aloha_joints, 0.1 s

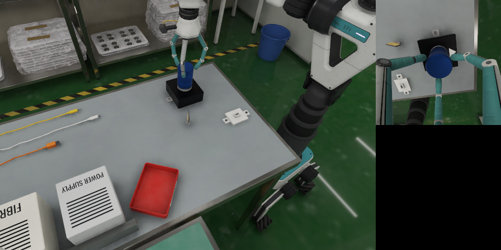R joints 108 75 -89 133 101 -97 -164, 451 -322 139, 0 0 -100, -74 -67 0, 62, tips 0 -37 199, 33 19 200, -32 20 199. Torso joints 266. Base. Camera 900 269 729, -40 -49 -78, -81 58 5
[1.893, 1.308, -1.553, 2.315, 1.762, -1.698, -2.860, 0.35, 0.000, -0.037, 0.199, 0.033, 0.019, 0.200, -0.032, 0.020, 0.199, 0.266, 0.000, 0.000, 0.000]

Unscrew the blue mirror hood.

[1.884, 1.306, -1.545, 2.313, 1.760, -1.701, -2.386, 0.39, 0.000, -0.039, 0.199, 0.035, 0.020, 0.200, -0.034, 0.020, 0.199, 0.266, 0.000, 0.000, 0.000]
